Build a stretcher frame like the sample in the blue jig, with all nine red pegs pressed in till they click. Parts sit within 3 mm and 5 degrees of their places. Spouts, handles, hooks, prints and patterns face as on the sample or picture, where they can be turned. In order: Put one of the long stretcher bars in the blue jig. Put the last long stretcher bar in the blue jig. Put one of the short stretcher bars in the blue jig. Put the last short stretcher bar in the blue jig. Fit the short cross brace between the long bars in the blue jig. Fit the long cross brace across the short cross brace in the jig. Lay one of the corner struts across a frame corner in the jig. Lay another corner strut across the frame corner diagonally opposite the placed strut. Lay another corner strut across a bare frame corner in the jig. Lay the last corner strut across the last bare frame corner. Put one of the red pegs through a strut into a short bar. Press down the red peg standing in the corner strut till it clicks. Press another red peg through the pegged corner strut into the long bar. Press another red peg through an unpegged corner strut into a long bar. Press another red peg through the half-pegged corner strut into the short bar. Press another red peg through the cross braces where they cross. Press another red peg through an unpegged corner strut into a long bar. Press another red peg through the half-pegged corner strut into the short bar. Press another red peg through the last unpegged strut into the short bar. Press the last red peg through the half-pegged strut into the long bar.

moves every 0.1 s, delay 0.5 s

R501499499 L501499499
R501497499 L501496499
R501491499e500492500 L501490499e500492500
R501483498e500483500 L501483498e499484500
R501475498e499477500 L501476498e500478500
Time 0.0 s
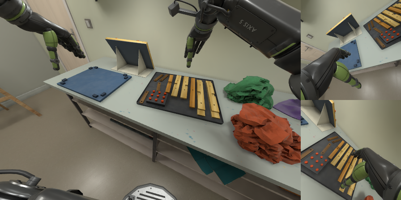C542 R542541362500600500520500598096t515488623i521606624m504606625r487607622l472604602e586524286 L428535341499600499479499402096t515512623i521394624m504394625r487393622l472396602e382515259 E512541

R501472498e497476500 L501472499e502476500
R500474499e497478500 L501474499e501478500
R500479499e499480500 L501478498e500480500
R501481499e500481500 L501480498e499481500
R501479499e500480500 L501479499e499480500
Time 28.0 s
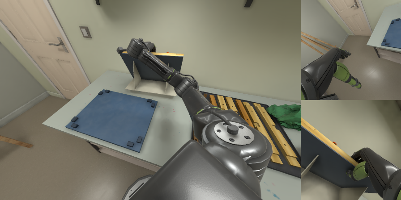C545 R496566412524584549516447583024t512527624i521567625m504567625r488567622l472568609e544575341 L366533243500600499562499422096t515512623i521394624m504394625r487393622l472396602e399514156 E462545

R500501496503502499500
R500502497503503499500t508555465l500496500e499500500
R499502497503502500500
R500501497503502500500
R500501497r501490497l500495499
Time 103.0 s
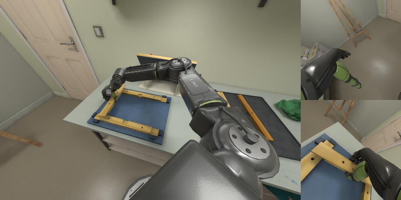C545 R435619364502600504403501524035t515522624i521571626m504572625r488572621l472568609e533553344 L370533212501600499596499471096t515512623i521394624m504394625r487393622l472396602e408523141 E462545

R502500500
hold
hold
Rt502522494m500493498r501497499
hold
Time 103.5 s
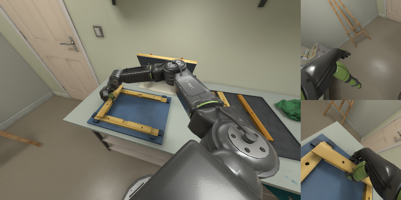C545 R432621365502600505403500524035t515522624i521571626m504572625r488572621l472568609e527555343 L370533212501600499596499471096t515512623i521394624m504394625r487393622l472396602e408523141 E462545

hold
R503498499
R504498499
hold
hold
hold
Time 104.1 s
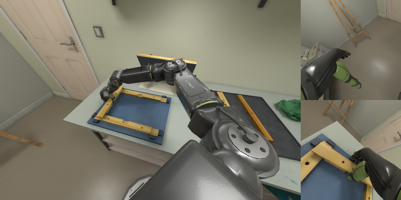C545 R432622365502600505403500524035t515522624i521571626m504572625r488572621l472568609e527555343 L370533212501600499596499471096t515512623i521394624m504394625r487393622l472396602e408524140 E462545

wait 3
R491501502500501500500
R482504503500502500500
R483505502
R490505502499501500500
R497507501
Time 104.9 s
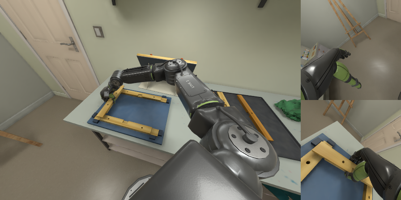C545 R433622365502600505403500524035t516522624i521571626m504572625r488572621l472568609e528555343 L370533212501600499596499471096t515512623i521394624m504394625r487393622l472396602e408524140 E462545

R500509500
R501505498
R500502496t500522494r500498500
R500501497499500501500
R501501498497500501500
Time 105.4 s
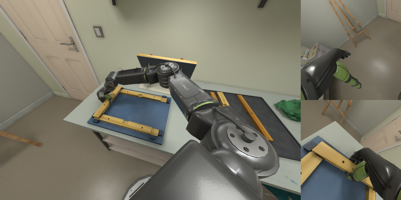C545 R426625366502600504404501526035t516522624i521571626m504571625r488572621l472568609e521557341 L370533212501600499596499471096t515512623i521394624m504394625r487393622l472396602e408523141 E462545

R504501499
R506500499
R504501499499500500500
R502503500
R501503500
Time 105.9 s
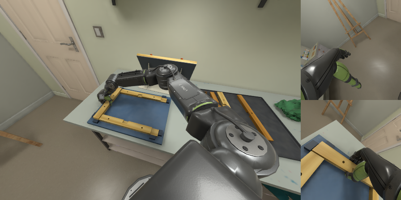C545 R425627365501600503404501526035t515522624i520571626m504572625r488572621l472568609e520559341 L370533212501600499596499471096t515512623i521394624m504394625r487393622l472396602e408524140 E462545

hold
hold
hold
hold
hold
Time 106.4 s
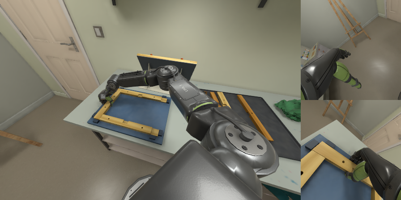C545 R426629365501600501404501527034t515522624i520571626m504572626r488572622l472568609e521561341 L370533212501600499596499471096t515512623i521394624m504394625r487393622l472396602e408524140 E462545

hold
R502500500t500511498i500493499m500496499r500498500
Rt500499500i500499500m500499500r500499500
R502499500t500498500i500502500m500502500r500502500l500502500
Rt500496500i500504500m500504500r500505500l500505500
Rt500495500i500507500m500507500r500508500l500512500
R501497500i500507500r500505500
R501492500t500498500m500502500r500502500
R502486500i500502500
R511481500500499501500i500499500e513486504
R523478501i500498500e525483506
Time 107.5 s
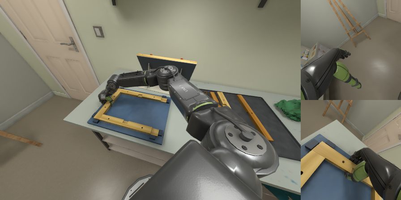C545 R426629365501600501404501527039t515519624i521573626m504574626r488574622l472570609e521561341 L370533212501600499596499471096t515512623i521394624m504394625r487393622l472396602e408523141 E462545

R539481502
R550487502500499500500r499500500
R556493502
R556495501499498500500
R556497501
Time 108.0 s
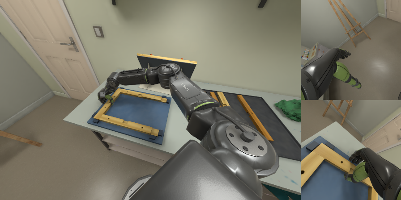C545 R428624365501600501403501526049t515515624i521580626m504578626r488579622l472580609e523558342 L370533212501600499596499471096t515512623i521394624m504394625r487393622l472396602e408523140 E462545

R556498501
R556499502500499499500
R557500502500498499500
R557500502499498500500
R556499502
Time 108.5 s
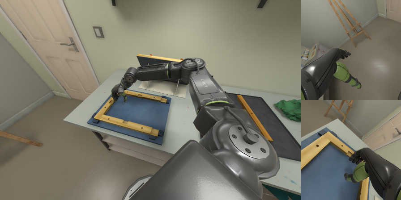C545 R453619366500600501403500524048t515515624i521578626m504578626r487579622l472580609e548554344 L370534212501600499596499471096t515512623i521394624m504394625r487393622l472396602e407524140 E462545

R555499502499499500500
R556500501500498499500
R556500501
R556499502
R555499502499499500500
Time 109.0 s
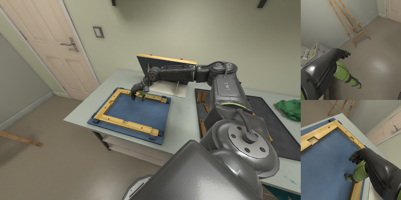C545 R483619367500600501402500522048t515515624i521578626m504578626r487579622l472580609e575555336 L370534212501600499596499471096t515512623i521394624m504394625r487393622l472396602e407524140 E462545

R555499502499498500500e526501472
R555500502e522502473
R555500502e520504474 Le501500500
R555499502500498499500
R555499502
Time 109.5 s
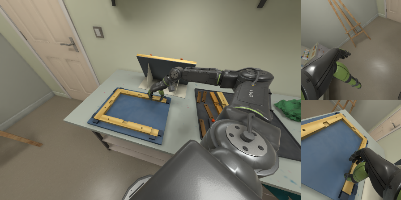C545 R512618368500600501402500520048t515515624i521578626m504578626r487579622l472580609e595555322 L370533212501600499596499471096t515512623i521394624m504394625r487393622l472396602e407524141 E462545

R555500502
R554500502499499500500
R551500502499498500500
R545500502
R536499501
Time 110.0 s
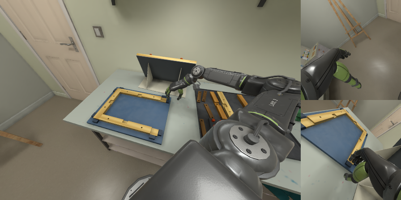C545 R542617370500600501402500517048t515515624i521578626m504578626r487579622l472580609e607555308 L370532212500600499596499471096t515512623i521394624m504394625r487393622l472396602e407523141 E462545

R528499501
R519499501500499499500
R513500501
R508500501
R505499501
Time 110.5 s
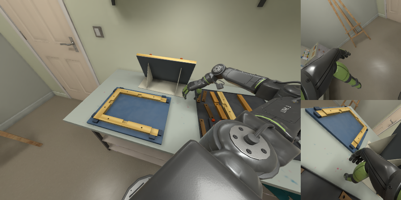C545 R570618371500600500401500515048t515515624i521578626m504578626r487579622l472580609e612555300 L370532212500600500596499471096t515512623i521394624m504394625r487393622l472396602e407523141 E462545

R502499500
hold
hold
hold
hold
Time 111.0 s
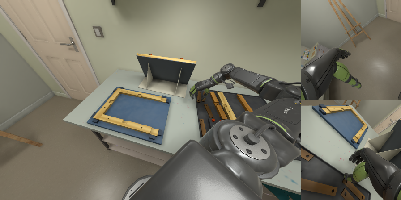C545 R580618371500600500401500514048t515515624i521578626m504578626r487579622l472580609e612556299 L370532212500600500596499471096t515512623i521394624m504394625r487393622l472396602e407523141 E462545

hold
R497500501
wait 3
B499499500
B494493500
R499499500 B486482500
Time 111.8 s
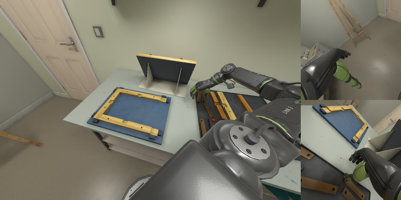C545 R581618371500600500401500514048t515515624i521578626m504578626r487579622l472580609e612556299 L370532212500600499596499471096t515512623i521394624m504394625r487393622l472396602e407523141 E462545

B478470500
B470461501
B465455501
B462452500
B462451500
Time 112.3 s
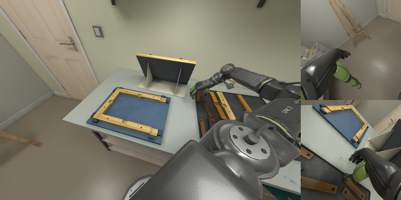C545 R581617371501600500401501514048t515515624i521578626m504578626r487579622l472580609e613555299 L370533212501600499596499471096t515512623i521394624m504394625r487393622l472396602e408523141 E462545

B464453500
B468458501
B474466501
B481476500
B490487500
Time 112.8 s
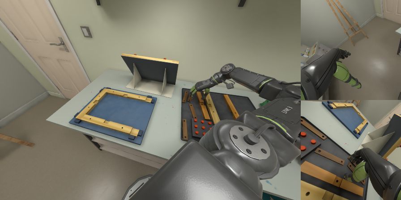C545 R580618371500600500401500514048t515515624i521578626m504578626r487579622l472580609e608556299 L370532212500600499596500471096t515512623i521394624m504394625r487393622l472396602e403523141 E462545

hold
hold
hold
hold
hold
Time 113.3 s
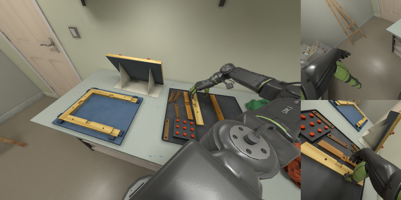C545 R579618371500600500401500514048t515515624i521578626m504578626r487579622l472580609e609555299 L369532212500600499596500471096t515512623i521394624m504394625r487393622l472396602e404523141 E462545

hold
hold
hold
hold
hold
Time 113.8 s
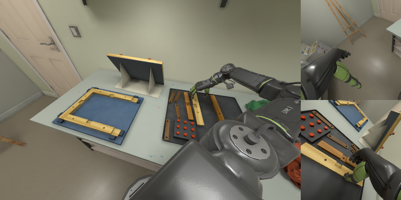C545 R581618371501600500401501514048t515515624i521578626m504578626r487579622l472580609e613555299 L370533212501600499596499471096t515512623i521394624m504394625r487393622l472396602e408523141 E462545

hold
hold
R500505500
R500511500
R501519500
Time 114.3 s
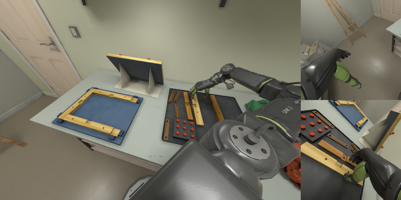C545 R580618371500600500401500514048t515515624i521578626m504578626r487579622l472580609e612556299 L370532212500600499596499471096t515512623i521394624m504394625r487393622l472396602e407523141 E462545

R501524501
R503521500
R504514499
R504508499
R504505499
R502505500
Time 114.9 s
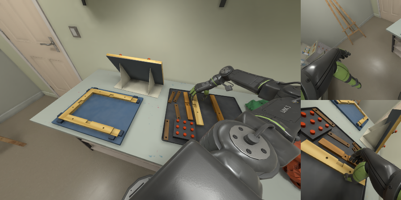C545 R581623371500600500401500514048t515515624i521578626m504578626r487579622l472580609e611556300 L370532212500600499596499471096t515512623i521394624m504394625r487393622l472396602e407523141 E462545

R501506500t500505500i500494500m500494500r500495500l500495500
R500504500
R499501500t500505500i500493500m500494500r500495500l500495500
R499500500t500504500i501493500m500494500r500495500l500495500
Rt500499500i501498500m500494500r500495500l500495500
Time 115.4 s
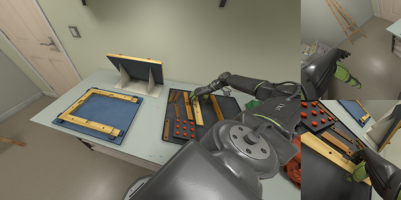C545 R583630371500600500401500514048t515515624i521578626m504578626r487579622l472580609e611556302 L370532212500600499596499471096t515512623i521394624m504394625r487393622l472396602e407523141 E462545

Rt500501499i500497499m500499499r500492500l500493500
Rt501511498i499494498m500499499
Rt501521495i499490497m501497498
Rt502526494i500488497m501494498r501497499
Rr501496499l500499500
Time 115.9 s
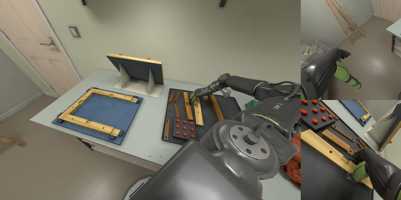C545 R583632371500600500401500514037t515519625i521572626m504571626r487573622l472574609e610556302 L370532212500600499596499471096t515512623i521394624m504394625r487393622l472396602e407523141 E462545

Ri500487497
R499498500t501523494
R499494500t500523494
R498487500
R495478500
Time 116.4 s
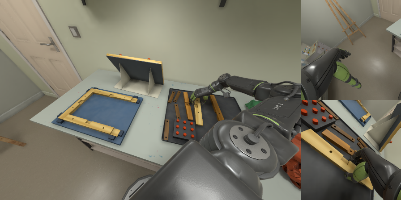C545 R584632371500600500401500514035t516520624i521570625m504569625r487568622l473567609e610556302 L370532212500600499596499471096t515512623i521394624m504394625r487393622l472396602e407523141 E462545

R489471499
R473472496500501500500
R458478493
R449485492500501500500
R447491492500502500500
R446496491
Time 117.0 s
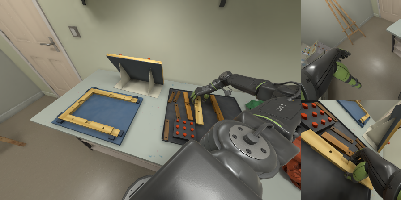C545 R583627371500600500401500514035t516520624i521571625m504569625r488568622l473566609e611556300 L370532212500600499596499471096t515512623i521394624m504394625r487393622l472396602e407523141 E462545

R446498491501501500500
R446499491501502500500
R446499491
R446499491500501501500
R446499491500502501500
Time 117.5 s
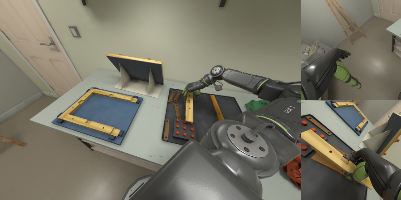C545 R562618367501600500401501516035t516520624i521571625m504569625r488568622l473566609e612554299 L370532212500600499596499471096t515512623i521394624m504394625r487393622l472396602e407523141 E462545

R446499491
R446499491500501500500
R447499491500502500500
R447499491
R447499491500502500500e469502531
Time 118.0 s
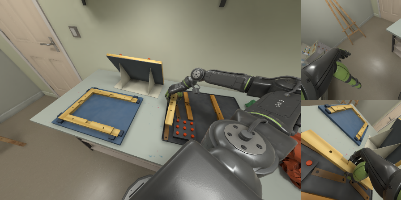C545 R534617362501600501402501518035t516520624i521571625m504569625r488568622l473566609e608553307 L370532212500600499596499471096t515512623i521394624m504394625r487393622l472396602e407523141 E462545

R447499491e464500531
R448499492501502501500
R451501491t499523494r500495498
R458500492
R467501494500501500500
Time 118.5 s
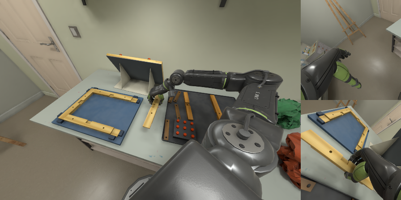C545 R505617357501600501402501521035t516520624i521571625m504569625r488568622l473566609e596555322 L370533212500600499596499471096t515512623i521394624m504394625r487393622l472396602e407523141 E462545

R476501496
R482501496
R489502497
R496505499
R500505500
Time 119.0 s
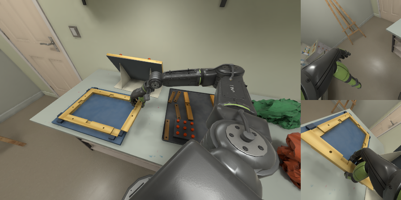C545 R479618352501600502403501523035t516520624i521570625m504569625r487567622l473566609e577556336 L370533212501600499596499471096t515512623i521394624m504394625r487393622l472396602e408523141 E462545

R501504500
hold
R501500500500501500500
hold
hold
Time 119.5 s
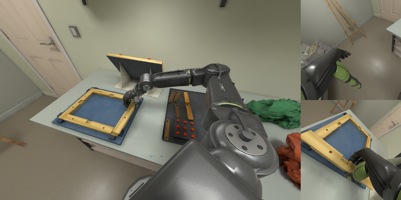C545 R471619351502600502403501524035t516520624i521570625m504569625r487567621l473566609e568558339 L370533212501600499596499471096t515512623i521394624m504394625r487393622l472396602e408523141 E462545

hold
hold
hold
R502499500
hold
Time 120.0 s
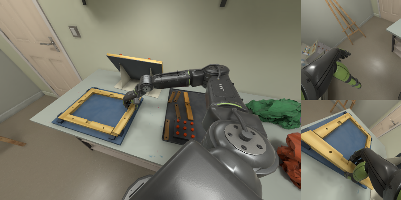C545 R471621351502600502403501525035t516520624i521570625m504569625r487567621l473566609e568558339 L370533212501600499596499471096t515512623i521394624m504394625r487393622l472396602e408523141 E462545

hold
R501499499
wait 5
R490501502500496500500
R481504504499494500500
R482506504499495501500e481500506
R489506503499497501500
R495507501
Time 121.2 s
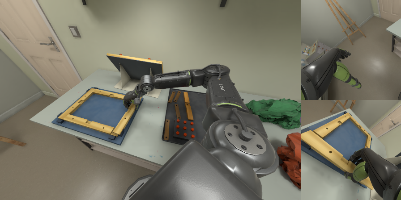C545 R471621351502600502403501525035t516520624i521570625m504569625r487567621l473566609e569558339 L370533212501600499596499471096t515512623i521394624m504394625r487393622l472396602e408523141 E462545

R499508499500499500500
R501506497
R500503496
R499502497498500501500
R500503499497500501500
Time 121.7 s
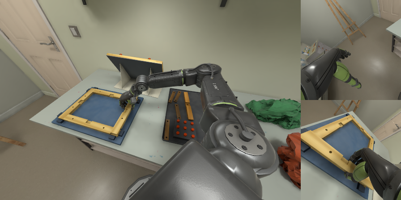C545 R464624352501600501402501518035t516520624i521570625m504569625r487567621l473566609e562558341 L370532212501600499596499471096t515512623i521394624m504394625r487393622l472396602e408523141 E462545

R498502500497500501500
R496501501
R498502501
R500503500
R501503500i500489497m499495498r501497499
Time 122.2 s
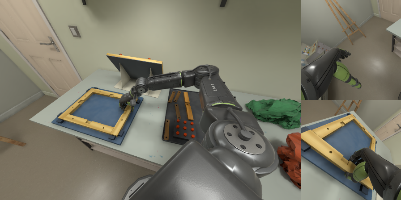C545 R463627351500600499402501518035t515520624i521570625m504570625r487568622l473566609e561560341 L370532212501600499596499471096t515512623i521394624m504394625r487393622l472396602e408523141 E462545

hold
hold
hold
hold
hold
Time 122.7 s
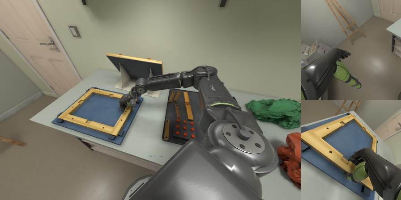C545 R463628352500600497402500518035t515520624i521570625m504569625r487567621l473566609e560561342 L370532212501600499596499471096t515512623i521394624m504394625r487393622l472396602e408523141 E462545

Rt500512498i500494499m500498499r500498500
R501500500t501500500i500499500m500499500r500499500
Rt500498500i500502500m500502500r500502500l500502500
Rt500496500i500504500m500504500r500504500l500505500
R501499499t499495500i500507500m500508500r500509500l500512500
R501497499t499496500i500507500r500509500l500512500
R501492500t499500500m501504500
R502487501t500503500i500499500m501500500r500498500l500498500
R510481502t500510499i500495499m501498500
R522477505500499500500t500506500i500496500m500496500
R537480509t500505500m500499500
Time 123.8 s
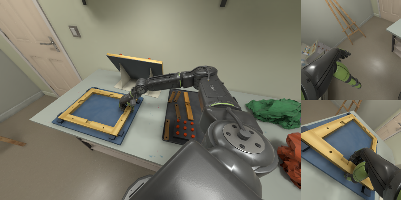C545 R463629352500600497402500518043t516516624i521574625m503573625r488572622l473572609e560561342 L370532212501600499596499471096t515512623i521394624m504394625r487393622l472396602e408523141 E462545

R549487511500499500500t501512498i500494499m500497499
R555493511500499500500t500503500i500498500m500499500
R556497511t501510498i500494499m500496500
R555499512500499499500t499493501i500502501m500500501
R554499512m500500501
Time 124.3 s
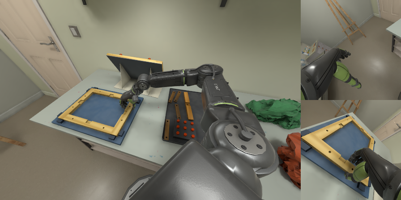C545 R467621353500600498401500517039t515521624i521575625m504575625r488574622l473576609e565558340 L370533212501600499596499471096t515512623i521394624m504394625r487393622l472396602e408523141 E462545

R554499512500499500500
R555500512500499500500
R555499513500498499500
R555500512
R554500512
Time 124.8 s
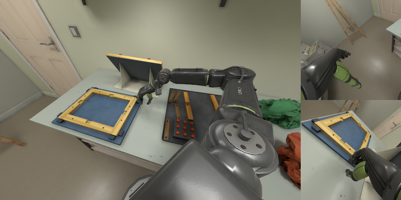C545 R495617359500600498401500516027t516529623i521570625m504572625r488574622l473575609e587557329 L370532212501600499596499471096t515512623i521394624m504394625r487393622l472396602e407523141 E462545

R554500512500499500500
R554499512
R553500512501499499500e510501486 Le500499500
R549504511
R544507510500499500500
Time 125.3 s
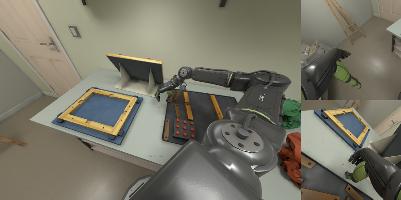C545 R524617366500600498401500513037t515521624i521573625m504573626r488574622l473575609e601554316 L370532212501600500596499471096t515512623i521394624m504394625r487393622l472396602e407523141 E462545

R536510508
R526509506500499499500
R518507504
R512505503
R508503502
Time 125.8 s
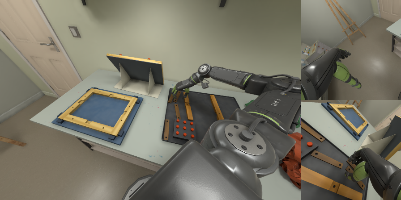C545 R552618372500600500401500512037t515521624i521573625m504573626r488574622l473575609e607554307 L370533212500600499596499471096t515512623i521394624m504394625r487393622l472396602e407523141 E462545

R505502501
hold
hold
R499499500501500500500
hold
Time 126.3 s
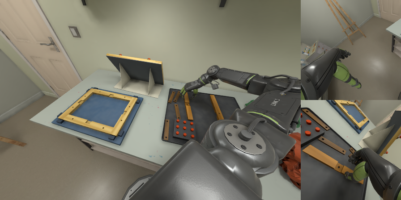C545 R566623375500600499401500511037t515521624i521573625m504573626r488574622l473575609e607554307 L370533212500600499596499471096t515512623i521394624m504394625r487393622l472396602e407523141 E462545

hold
hold
hold
R498499501
hold
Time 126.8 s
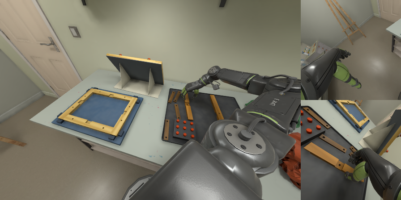C545 R567624375500600500401500511037t515521624i521573625m504573626r488574622l473575609e607554307 L370533212500600499596499471096t515512623i521394624m504394625r487393622l472396602e407523141 E462545

R498499500
hold
R499499500
hold
hold
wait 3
